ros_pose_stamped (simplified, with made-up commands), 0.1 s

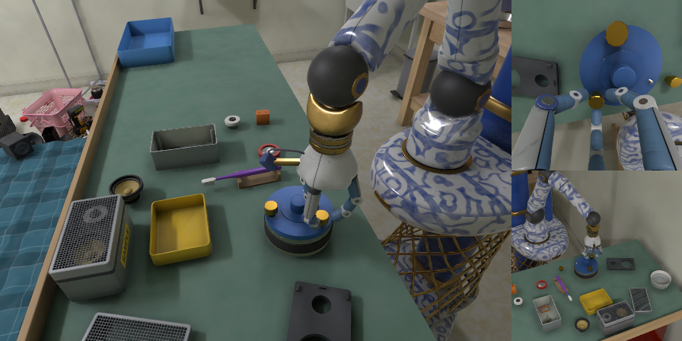R 458 134 974, 0 1 -100, -81 -58 0, 30, tips 0 -23 147, 20 12 146, -21 11 146. Base. Camera 684 469 1413, -24 -72 -65, -94 35 -4
pose: {position: {x: 0.4577, y: 0.1345, z: 0.9736}, orientation: {x: -0.889, y: 0.458, z: 0.003, w: 0.004}}
gripper: {position: 0.0305}
thumb: {thumb_x: 0.0000, thumb_y: -0.0231, thumb_z: 0.1465}
index: {index_x: 0.0198, index_y: 0.0117, index_z: 0.1462}
middle: {middle_x: -0.0207, middle_y: 0.0113, middle_z: 0.1461}
base: {forward: 0.0000, left: 0.0000, turn_left: 0.000}

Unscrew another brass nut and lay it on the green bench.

pose: {position: {x: 0.4578, y: 0.1345, z: 0.9734}, orientation: {x: -0.891, y: 0.454, z: 0.003, w: 0.004}}
gripper: {position: 0.0230}
thumb: {thumb_x: 0.0000, thumb_y: -0.0181, thumb_z: 0.1465}
index: {index_x: 0.0168, index_y: 0.0097, index_z: 0.1462}
middle: {middle_x: -0.0167, middle_y: 0.0103, middle_z: 0.1461}
base: {forward: -0.0002, left: 0.0000, turn_left: 0.000}
